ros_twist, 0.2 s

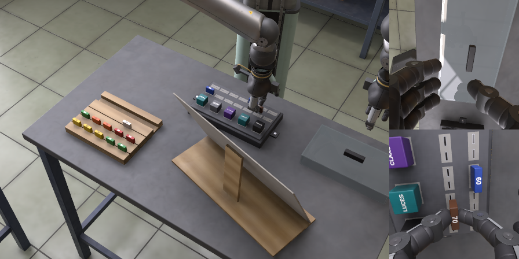R 452 -28 934, -7 3 -100, -88 46 8, 2, tips 0 -10 143, 23 77 145, 0 9 145, -23 78 145. L 587 278 1055, -6 3 -100, 89 -45 -7, 29, tips 0 24 145, 23 -23 147, 0 -23 147, -23 -23 147. Base. Camera 1553 -99 2075, -65 -8 -76, -11 99 -1

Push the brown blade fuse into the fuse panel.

right_twist: {linear: {x: 0.007, y: -0.005, z: -0.005}, angular: {x: 0.00, y: 0.00, z: 0.00}}
right_gripper: {position: 0.000}
right_thumb: {thumb_x: 0.000, thumb_y: 0.000, thumb_z: 0.000}
right_index: {index_x: 0.000, index_y: 0.000, index_z: 0.000}
right_middle: {middle_x: 0.000, middle_y: 0.000, middle_z: 0.000}
right_ring: {ring_x: 0.000, ring_y: 0.000, ring_z: 0.000}
left_twist: {linear: {x: 0.000, y: 0.000, z: 0.000}, angular: {x: 0.00, y: 0.00, z: 0.00}}
left_gripper: {position: 0.030}
left_thumb: {thumb_x: 0.000, thumb_y: 0.000, thumb_z: 0.000}
left_index: {index_x: 0.000, index_y: 0.000, index_z: 0.000}
left_middle: {middle_x: 0.000, middle_y: 0.000, middle_z: 0.000}
left_ring: {ring_x: 0.000, ring_y: 0.000, ring_z: 0.000}
cmd_vel: {linear: {x: 0.000, y: 0.000}, angular: {z: 0.00}}
